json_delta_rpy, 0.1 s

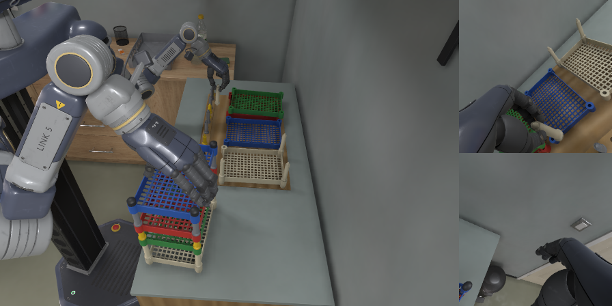R 561 -208 525, 0 0 -100, 100 0 0, 96, tips 15 -12 123, 21 106 124, 4 106 125, -13 107 122, -28 104 102. L 387 512 232, 0 0 -100, -100 -9 0, 8, tips 15 -35 124, 24 -59 125, 7 -57 126, -10 -42 56, -22 -41 51. Base. Camera 733 -520 945, -19 68 -71, 95 30 4

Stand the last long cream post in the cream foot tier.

{"left": {"position": {"x": 11.4, "y": -20.8, "z": -5.2}, "rotation": {"roll": 0.2, "pitch": 0.1, "yaw": 1.4}, "grip": 0.00}}
